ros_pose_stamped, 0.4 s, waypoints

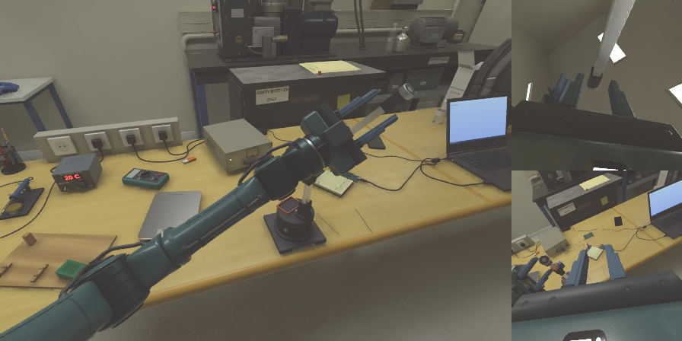R 460 -359 1293, 93 1 -38, 1 -100 0, 29. L 523 -182 1207, 36 -81 46, 54 58 61, 42. Base. Head 3 34. Camera 118 5 1353, 82 4 -57, 5 -100 0
right_pose: {position: {x: 0.4604, y: -0.3593, z: 1.2930}, orientation: {x: -0.830, y: -0.005, z: -0.558, w: 0.001}}
right_gripper: {position: 0.0291}
left_pose: {position: {x: 0.5232, y: -0.1817, z: 1.2072}, orientation: {x: 0.425, y: 0.301, z: -0.173, w: 0.836}}
left_gripper: {position: 0.0416}
base: {forward: 0.0000, left: 0.0000, turn_left: 0.000}
head: {pan: 0.052, tilt: 0.600}

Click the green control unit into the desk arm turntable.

right_pose: {position: {x: 0.4603, y: -0.3589, z: 1.2925}, orientation: {x: -0.829, y: -0.002, z: -0.559, w: 0.003}}
left_pose: {position: {x: 0.5142, y: -0.0869, z: 1.1493}, orientation: {x: 0.472, y: 0.362, z: 0.024, w: 0.804}}
left_gripper: {position: 0.0657}
base: {forward: 0.0003, left: -0.0002, turn_left: 0.000}
